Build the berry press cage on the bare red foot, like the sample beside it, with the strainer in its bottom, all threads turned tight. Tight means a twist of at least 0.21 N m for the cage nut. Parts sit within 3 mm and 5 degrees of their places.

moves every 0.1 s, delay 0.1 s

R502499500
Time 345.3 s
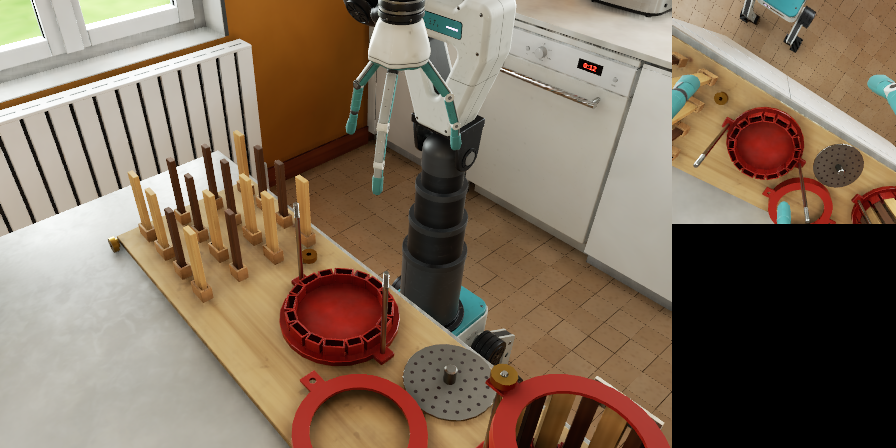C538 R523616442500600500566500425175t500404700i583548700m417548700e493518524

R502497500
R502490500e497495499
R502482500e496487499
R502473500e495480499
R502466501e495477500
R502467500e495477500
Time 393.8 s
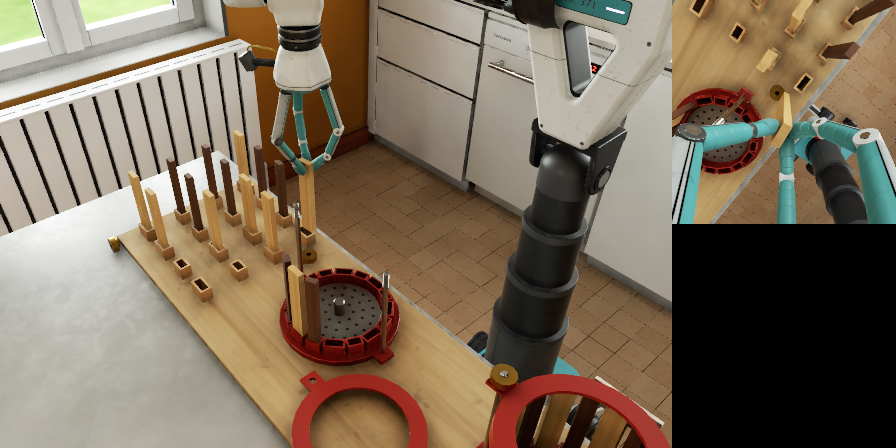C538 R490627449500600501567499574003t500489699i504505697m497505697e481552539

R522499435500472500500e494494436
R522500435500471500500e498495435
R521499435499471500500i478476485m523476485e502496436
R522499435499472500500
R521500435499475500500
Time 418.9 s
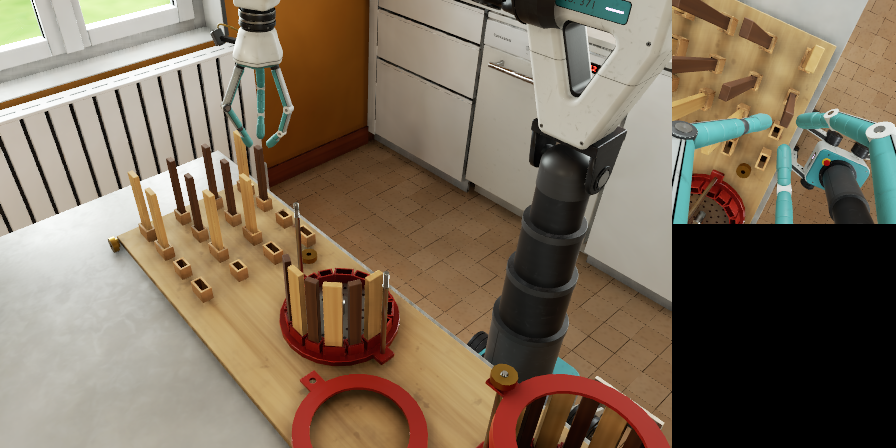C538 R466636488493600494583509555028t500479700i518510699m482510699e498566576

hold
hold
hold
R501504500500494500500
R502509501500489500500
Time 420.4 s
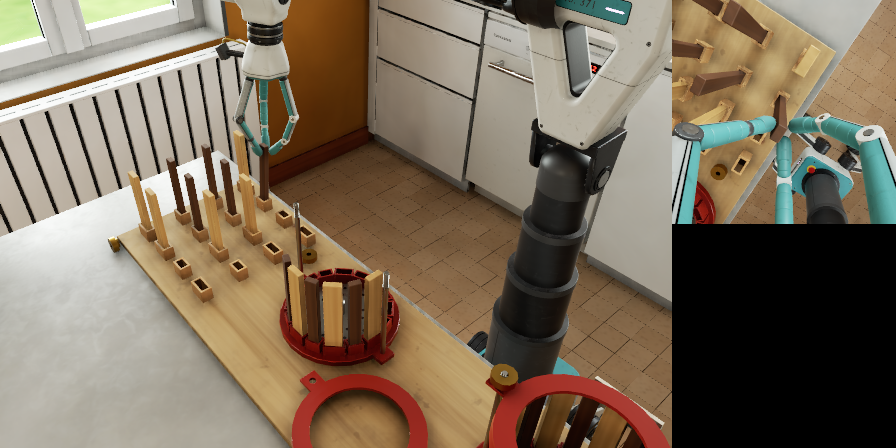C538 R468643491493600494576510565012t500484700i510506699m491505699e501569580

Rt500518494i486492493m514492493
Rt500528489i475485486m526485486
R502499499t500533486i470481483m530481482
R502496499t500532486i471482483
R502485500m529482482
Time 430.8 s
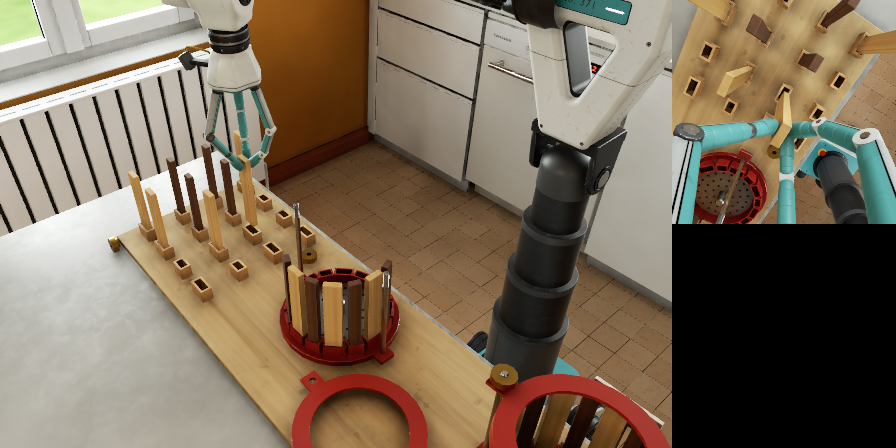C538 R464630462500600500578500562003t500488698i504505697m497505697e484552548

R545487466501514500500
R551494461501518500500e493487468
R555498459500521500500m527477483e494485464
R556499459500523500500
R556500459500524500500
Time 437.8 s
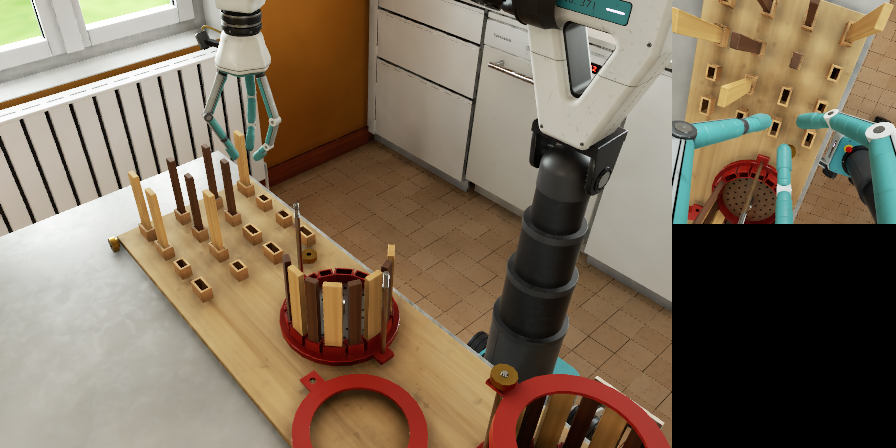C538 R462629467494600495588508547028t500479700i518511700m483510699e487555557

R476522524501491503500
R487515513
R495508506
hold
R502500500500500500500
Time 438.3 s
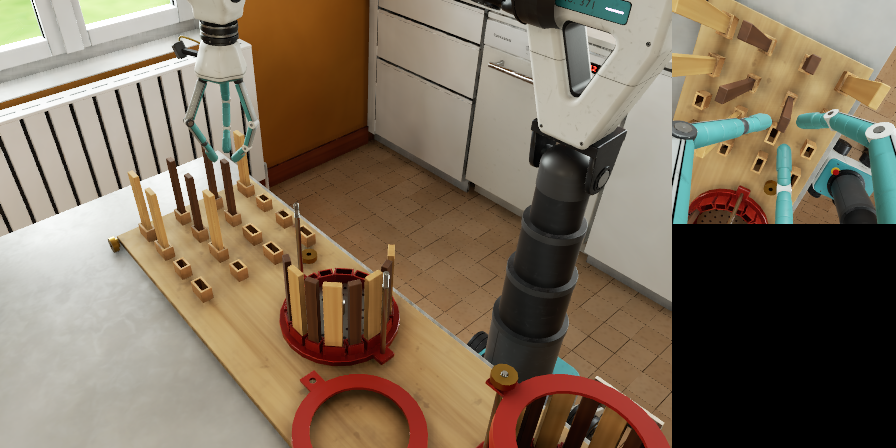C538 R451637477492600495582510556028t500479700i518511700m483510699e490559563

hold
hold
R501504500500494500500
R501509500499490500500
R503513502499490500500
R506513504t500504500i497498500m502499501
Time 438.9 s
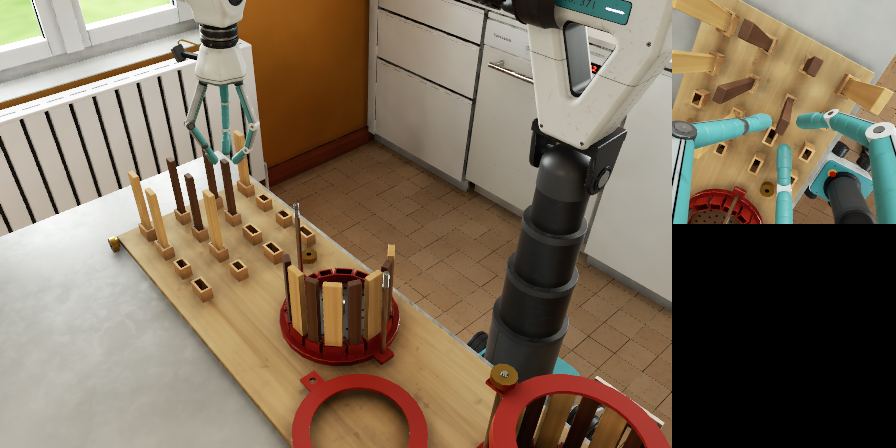C538 R451639477492600494579509560028t500479700i518511700m483510699e490559563

R509510506t500506500i496497500m503498501
R511506507t500506500i496497500m504498500
R509503506t500506500i495497500m505497500
Rt500506500i495498500m505497500
Rt500501500i495498500m505497500
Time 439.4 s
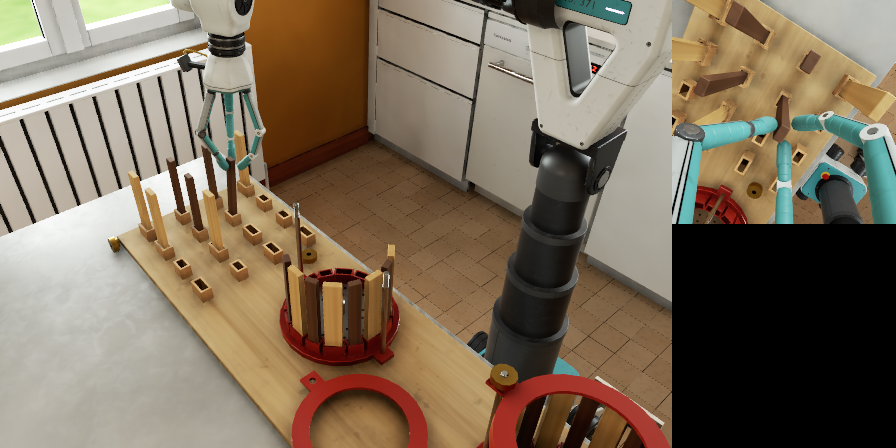C538 R454643479493599493576510564016t500485700i512507700m488507700e492562567

Rt500504498i498499499m502499499
Rt500515495i487492494m514492494
R503499500t500526489i475485486m526485486
Rt500533485i468481481m532481481
Rt500533485i472481483m528481483
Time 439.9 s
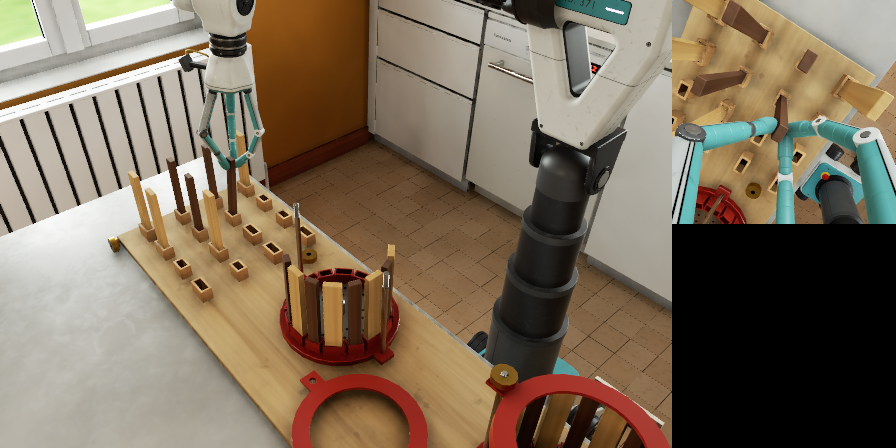C538 R454643479493599493576510564004t500487700i504504697m496504697e492562567

R503498500i471481483m529481482
R502496500t500531486
R503484501
R505471501
R510456498
R516454493501501500500t500530487
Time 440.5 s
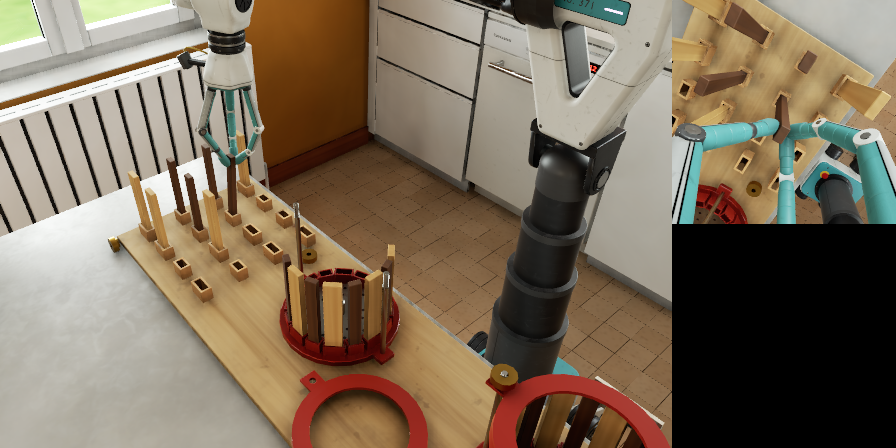C538 R454640479493599493576510564003t500489698i503506697m496505697e492561567

R526464479501503499500e495485489
R537478466501505499500e490482479
R547489457501507498500
R552495452501509498500
R554498450502510497500
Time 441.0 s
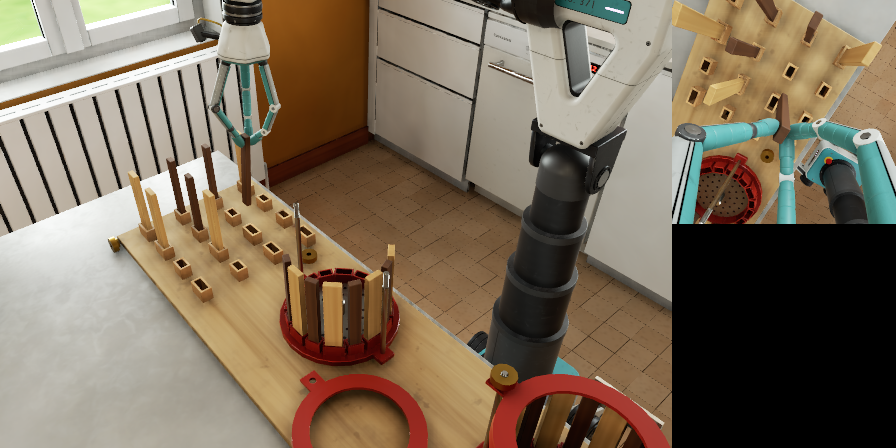C538 R465627471493600494579509560003t500489699i503505697m496505697e489555561

R554499449502511497500e484480453
R554500449501512497500t500523490m530483483
R554499449501512497500
R547499457501510497500t500493503i505502503m496502503
R531499472t500504499i491494497m510494497
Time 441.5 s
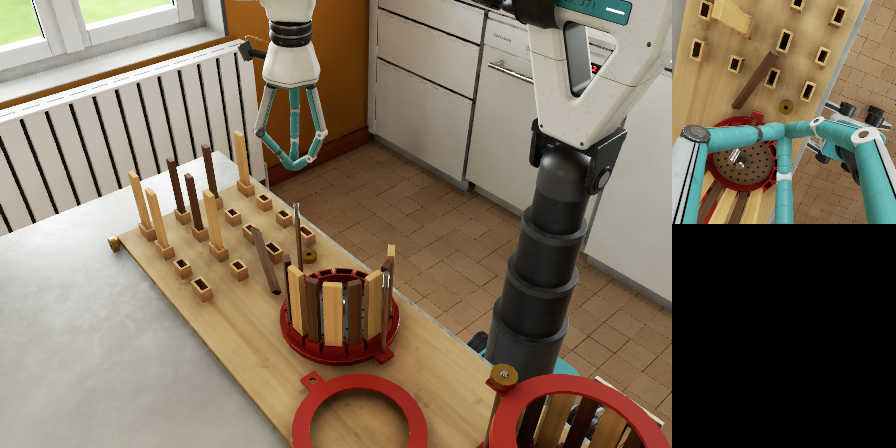C538 R486627450496600498588505548000t500496696i503503696m496502697e482547540

R515500487500503499500t500494503i505502503m496502503
Rt500501500i498499500m503499499
R502499501
Rt500500501i501501501m498502501
Rm498502501
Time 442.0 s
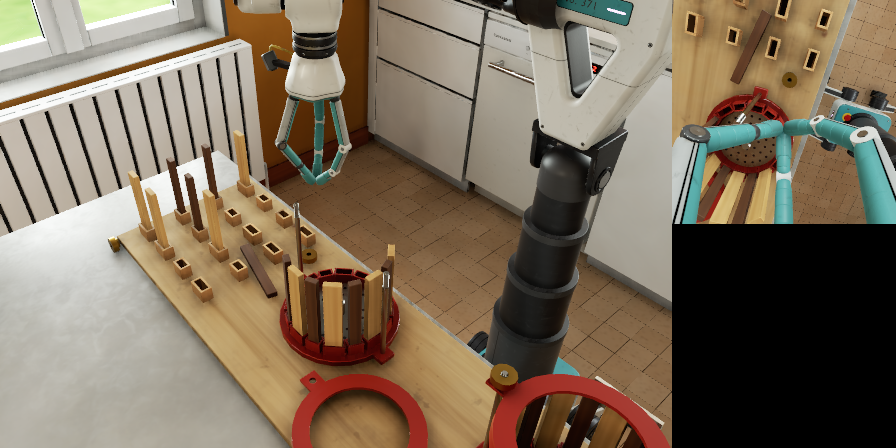C538 R493627443498600498590503543000t500492698i506503699m495502698e481545531

Rt500498501i503502501m496502501
R497499497499493500500t500493500i507505500m493504500
R491499493497483499500t500487500i511507500m489506500
R486499489494472498500i510506500m490506500
R483499488492463498500
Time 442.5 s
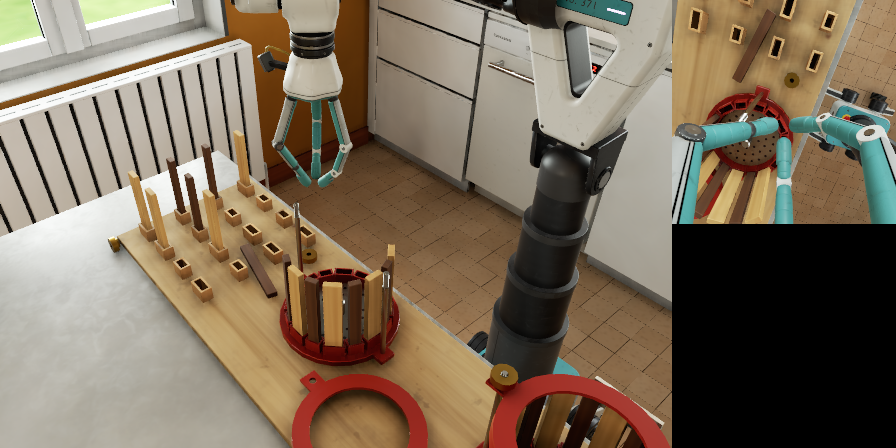C538 R492627443498600497587503549018t500484700i513508699m487508699e481546532

R482499488489455499500
R481499488487450500500e500519519
R481500488485447502500e501519521
R481499489484445503500
R482500488483446505500
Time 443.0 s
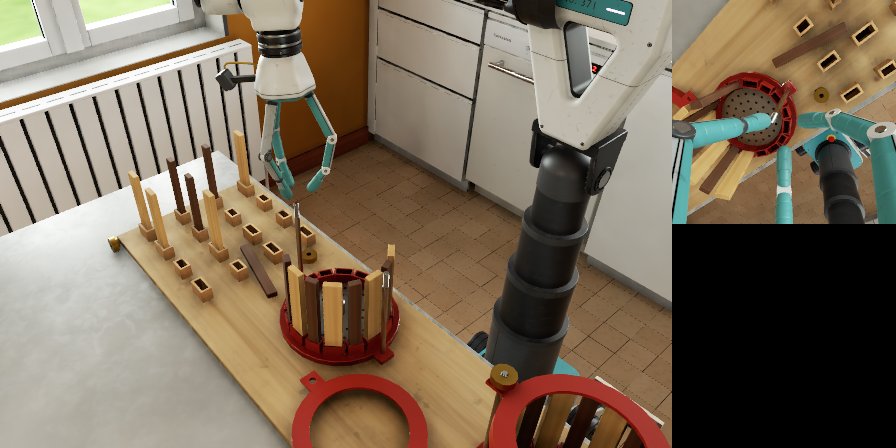C538 R485627437506598483544512589031t500478700i519511700m481511700e480552537

R481501488483449507500
R482503488484454508500
R483506488485459508500
R485512489488469506500
R486521489492480504500
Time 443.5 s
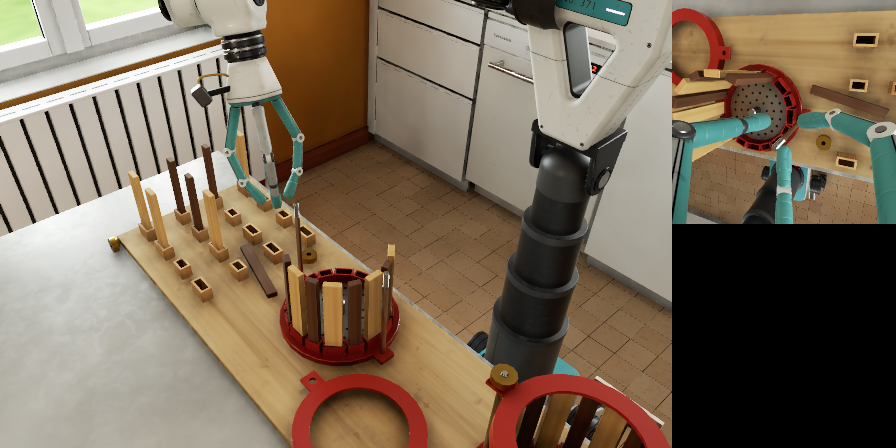C538 R477628431515594469476534591031t500478700i519511700m481511700e480560541

R490536491495490502500e498514498
R494552494e497519497
R498565498e498523497
R501571500e498528495
R502565500500500501500e499525497
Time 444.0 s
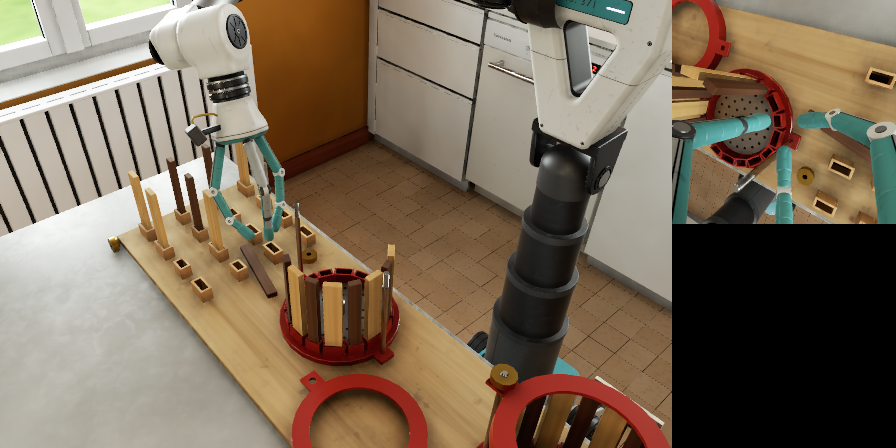C538 R473644428518592465459539582031t500478700i519511700m481511700e479567539

R502553500e499522495
R502534500e500515498
R502517500e500508499
hold
hold
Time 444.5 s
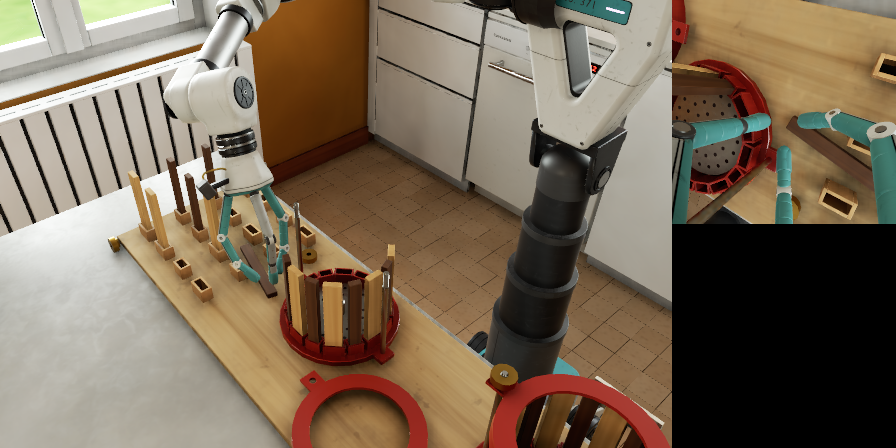C538 R473664428518592465459539582031t500478700i519511700m481511700e478575537

hold
hold
R501506500
R501514500
R501520500
R501520500t500503500i497498500m503498500
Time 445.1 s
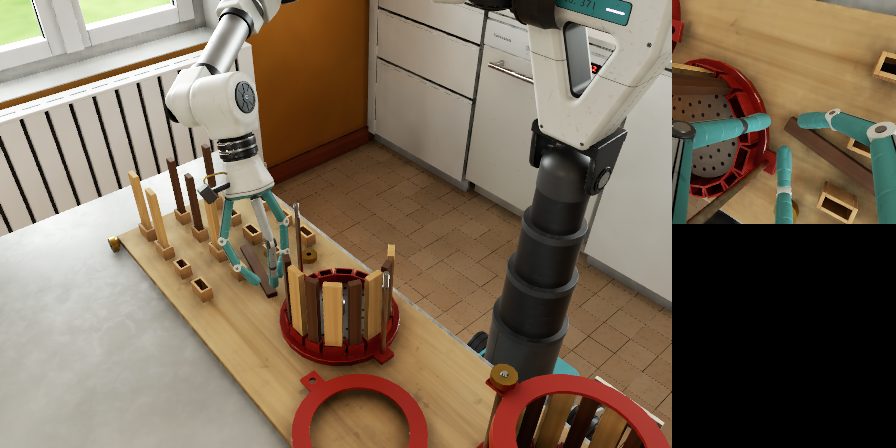C538 R473667428517592465459539582031t500478700i519511700m481511700e478576537

R501514500t500509500i493496500m508496500
R501508500t500502499i498499499m502499499
Rt500506498i493496498m507496498
R502502500t500509497i488493496m512494496
Rt500511497i486492496m514493496
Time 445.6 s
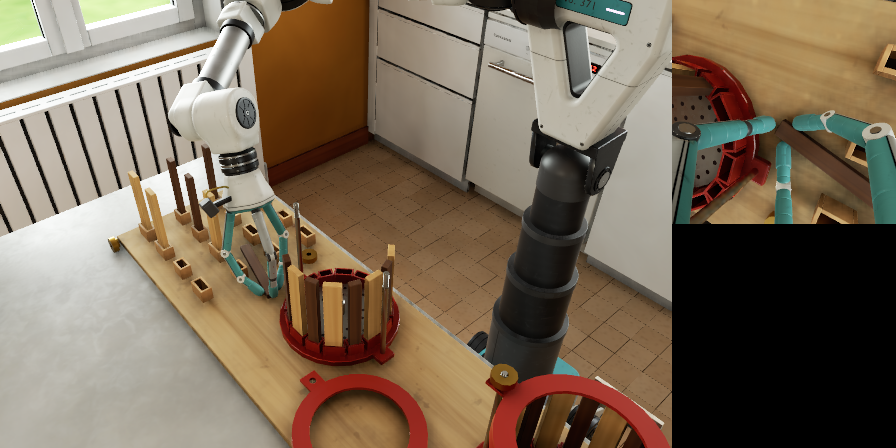C538 R472672428517592465459539582020t500484699i515508699m485508699e478578536

R502501499t500507498i487494496
hold
hold
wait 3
R502492500t500501500i490497497m510497497
R502482500t500499501i492498498m507498498
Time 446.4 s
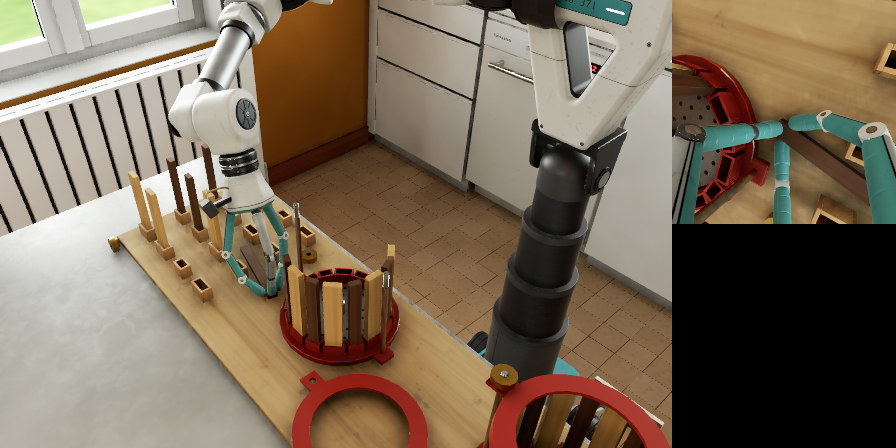C538 R472673428517592465459539582011t500492697i513505698m487505698e478578536

R502473499t500498501i494500498m506499498
R502468500t500497501i495500499m505500499
R502467500501499501500t500497501i496501499m504501499
R502467499503499501500e499483498
R502467498506499503500i497500499m503501499
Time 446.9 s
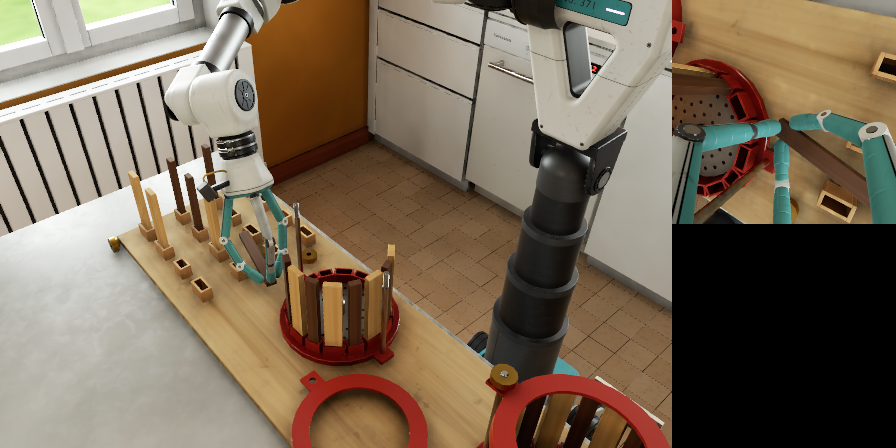C538 R472662428517592465459539582015t500489698i514506699m486506699e478574537

R503466497509500504500t500499500
R503466497511500506500m502499499
R503466498512500506500t500499500i497500499m503500499
R503466497513500507500
R503466497514500507500
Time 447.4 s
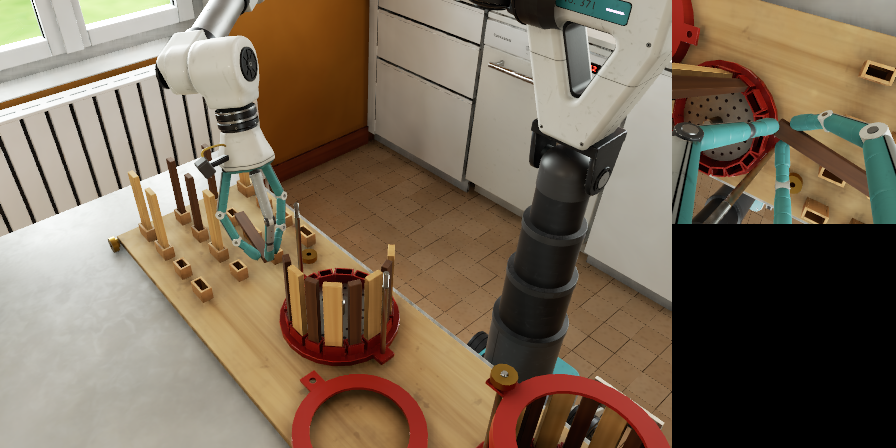C538 R473651428512596476456527586016t500487698i514506699m486506699e477566532

R502467497514500507500
R503467497513500507500
R503468498511500506500
R503471498509500505500
R502480499
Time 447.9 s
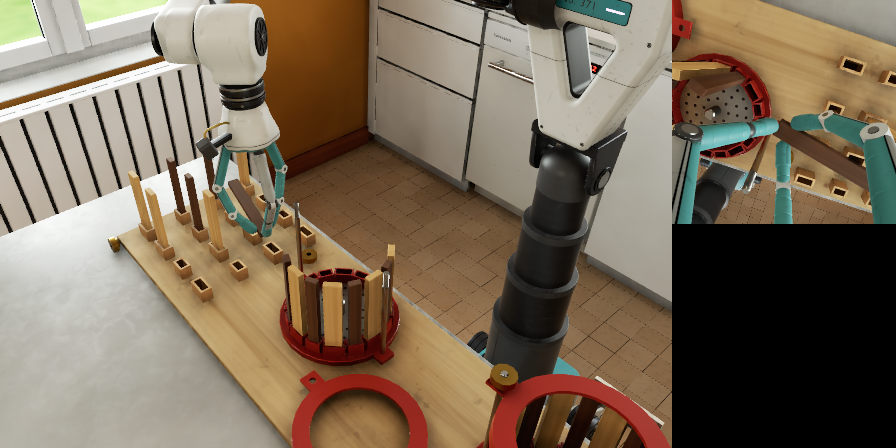C538 R473638428503600494455507589017t500487698i514507699m486507699e477556520

hold
Rm502499500
hold
hold
Rm503499499
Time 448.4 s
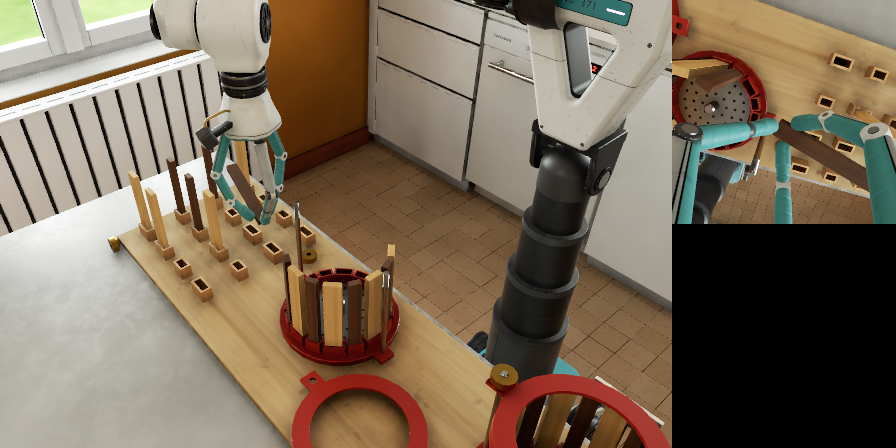C538 R472633428501600499455502589017t500487698i514507699m485507699e477553517

R501506500499500499500i498499500
R500519502496501498500
R499535503492501496500i498500500m502500500e497523520
R499548505488501494500e498529530
R499547505488500494500t500502501i498499501m502499501
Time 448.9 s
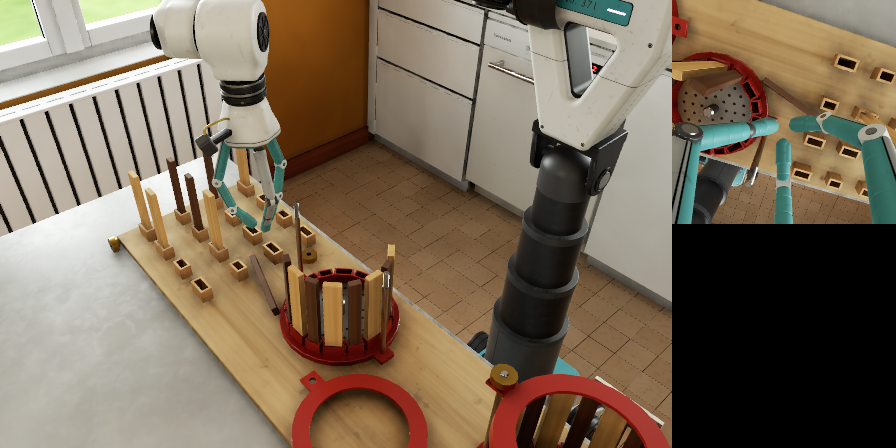C538 R472639428503600495455506589014t500487698i512506699m488506698e477556520

R500532503i498499501m502499501
Rt500498501i501500501m499501501
Rt500502500i496498499m504498499
Rt500501500i499499500m501499500
Rt500503499i496498499m504498499
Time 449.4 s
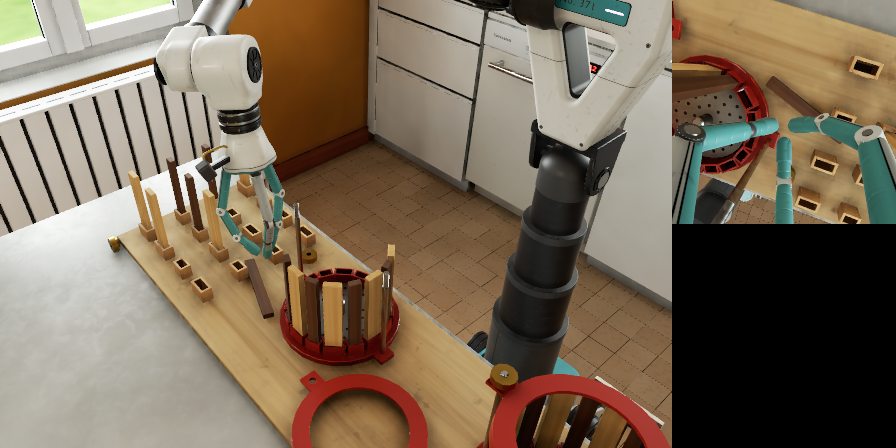C538 R472651428508598485456517588011t500487699i510505700m490506699e477563526

Rt500499500i503502500m498501500
R501506495498502499500t500493500i508505500m493504500
R501515487495505498500t500488501i512507501m489507501
R501525479493508497500
R501532474491509497500m495503500
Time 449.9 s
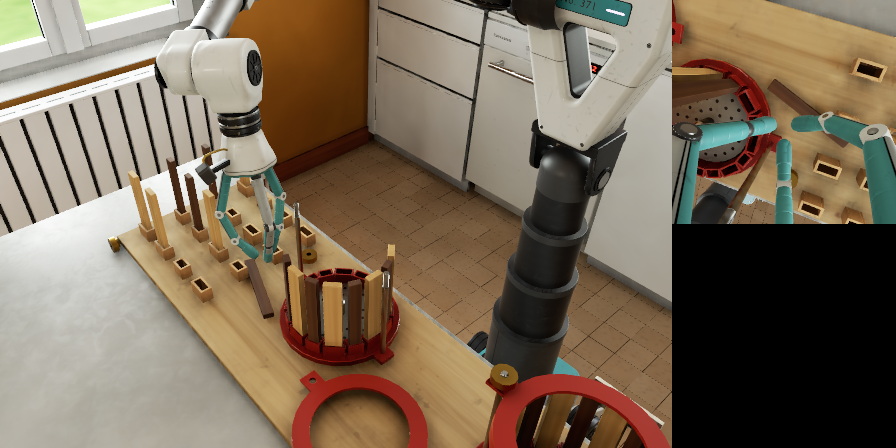C538 R472653427509598483458519589022t500482699i515509699m485508699e476564526

R501537475492508497500i501501500
R501539481494506498500
R501536489
R501530494
R500520497499503500500
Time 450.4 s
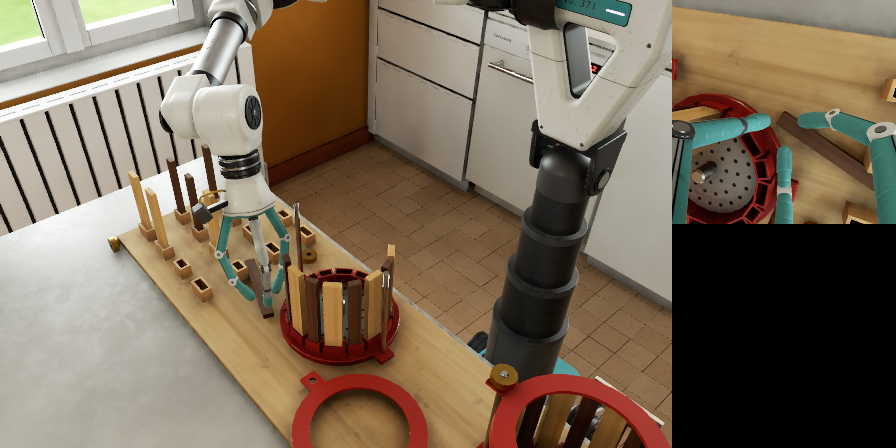C538 R472667417510596473468529590032t500478700i519511700m481512699e476573522

R497510498499506500500
R494503499500510501500
R492501498500512501500
R494501497500510501500i502501500e500496500
R498500497m504500501
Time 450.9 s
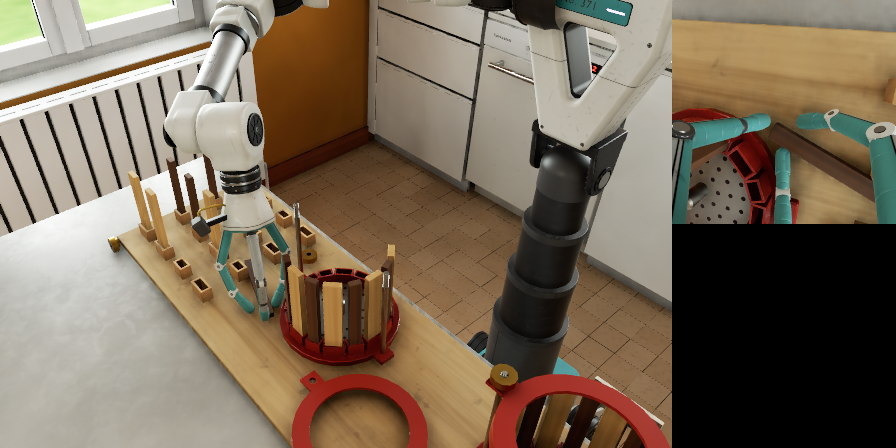C538 R470672416508596471476530592032t500478700i518511699m478511699e476576521

R501500496
R503500494m506499500
R503501494m506499500
Rm505498499
hold
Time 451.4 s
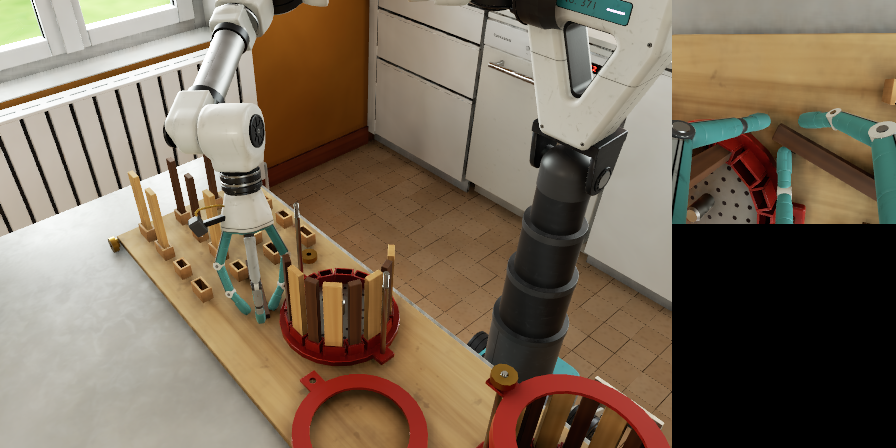C538 R470672415506596471481529594033t500478700i520512699m480512700e476574519

R502500499
hold
hold
R503500499500498500500t500504500i498498501m503498501
R504501498500497499500t500505500i497498501m503497501
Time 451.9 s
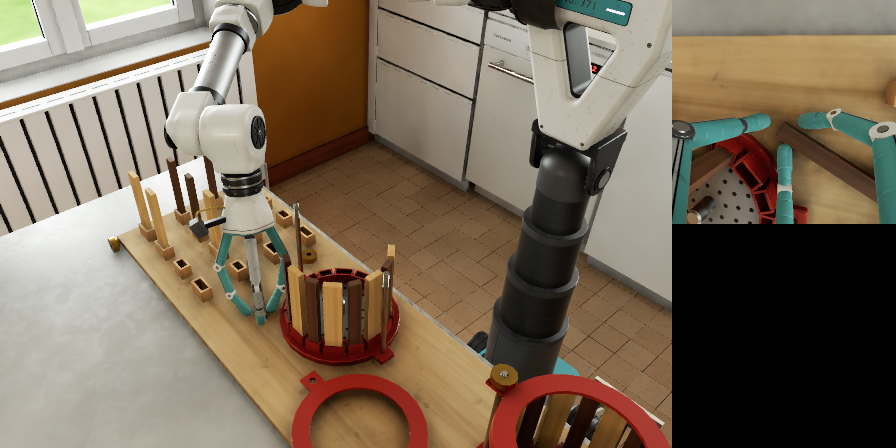C538 R470672414506596471481530594030t500478700i519512699m483510699e476574519

R505502498500497499500t500506500m504497501
Rt500504500i496497500m503498500
R504503499i496497500
R503503499i496498500
Rt500501500i499500500m502499500
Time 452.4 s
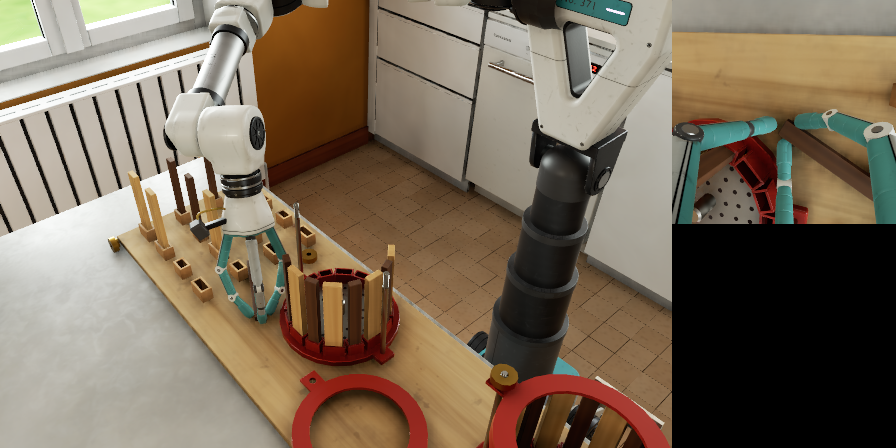C538 R470672414507595471479530593019t500485700i517509699m487507700e476575519

R503504499t500505498i494497498m507496497
Rt500509496i489494496m512493495
Rt500499500i495498501m499501500
Rt500497501i500502501m500502500
Rt500500501i495499500m506499499
Rt500508498i490496497m513494496
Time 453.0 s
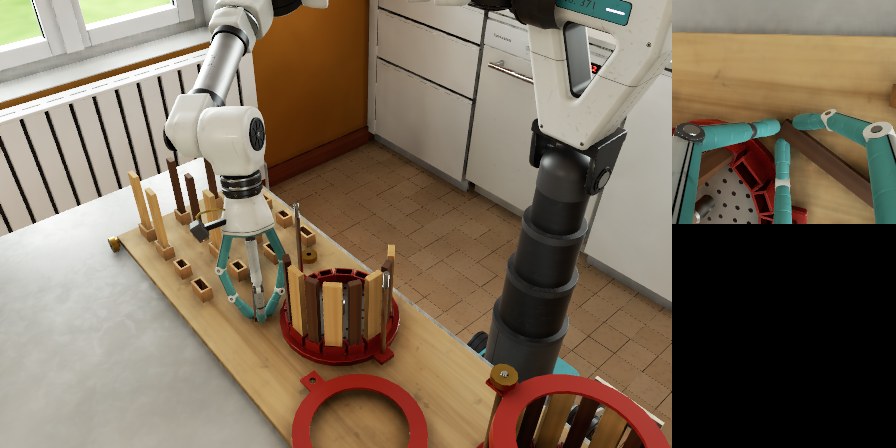C538 R470672414507595471479530593016t500487699i516508699m487506699e476575518

Rt500509497i487494496m515493495
Rm513494495
Rt500503499i490496498m510497496
Rt500501500i491497498m509497497
hold
R502501496m510498497
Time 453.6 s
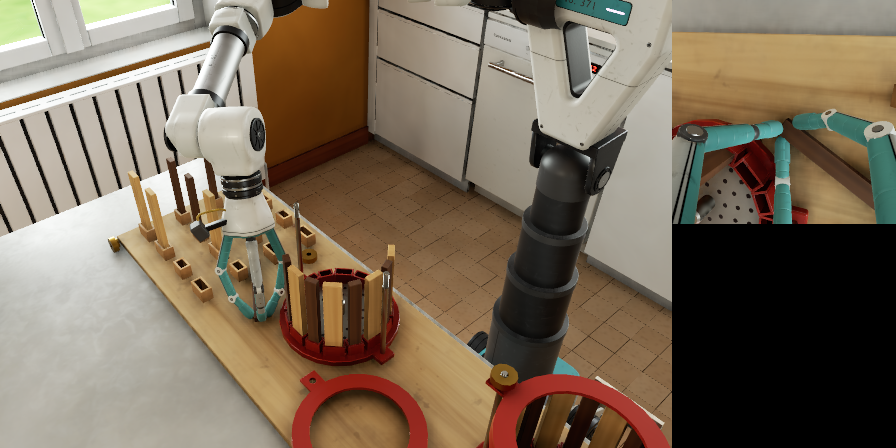C538 R470673414507595471478530593012t500492698i516507698m490504699e476575518

R500500489500501500500i491498498m509498497
R498499480500503500500i492498498
R496499472500505500500t500501500i494496499m509499497
R494499468500506500500m510500497
R493499467500506500500t500501500
